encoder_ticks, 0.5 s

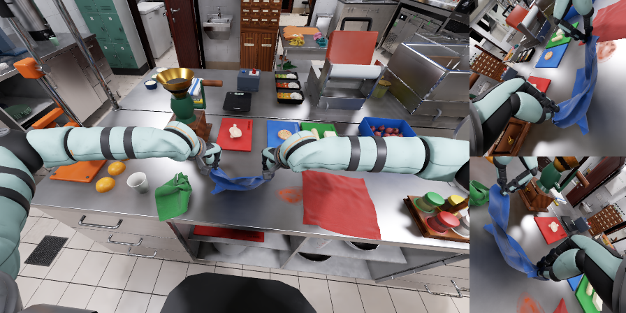R joints 76 49 -80 116 67 -75 92, 452 -58 1034, 0 0 -100, 92 39 0, 0, tips 11 31 105, 20 39 104, 3 42 106. L joints 68 59 -72 120 68 -71 77, 451 111 1036, 0 0 -100, -89 46 0, 0, tips 11 -37 103, 20 -37 104, 3 -38 105. Torso joints 357. Base. Head 6 46. Camera 89 8 1488, 67 7 -74, 10 -100 0
2913,2608,1136,3371,2807,1191,3096,0,11,31,105,20,39,104,3,42,106,2818,2714,1224,3409,2823,1246,2921,0,11,-37,103,20,-37,104,3,-38,105,357,0,0,2048,2112,2569

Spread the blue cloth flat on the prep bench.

2967,2653,1168,3279,2924,1260,2924,0,14,51,98,16,28,100,4,35,103,2900,2673,1247,3288,2937,1248,2833,0,15,-51,98,16,-30,101,4,-33,102,357,0,0,2048,2113,2569
